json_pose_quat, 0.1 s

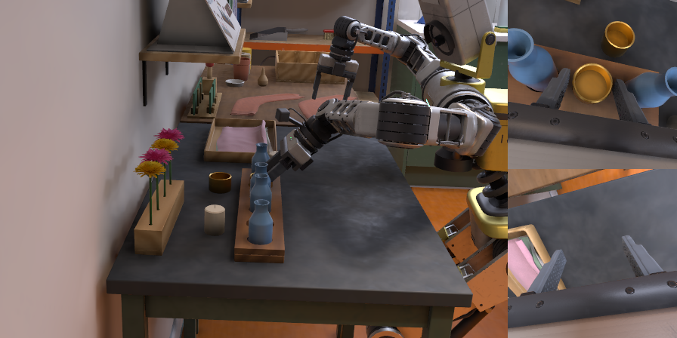R 352 -325 912, 17 2 -99, -98 -11 -17, 80. L 485 219 848, 71 8 -70, 11 -99 0, 61. Base. Camera 346 1585 1352, 11 -94 -33, -99 -13 3
{"right": {"position": [0.352, -0.325, 0.912], "rotation": [0.064, -0.743, 0.664, -0.059], "gripper": 0.080}, "left": {"position": [0.485, 0.219, 0.848], "rotation": [0.022, -0.922, -0.052, -0.384], "gripper": 0.061}, "base": [0.000, 0.000, 0.000]}

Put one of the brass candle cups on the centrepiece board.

{"left": {"position": [0.486, 0.219, 0.848], "rotation": [0.020, -0.922, -0.052, -0.383], "gripper": 0.066}}
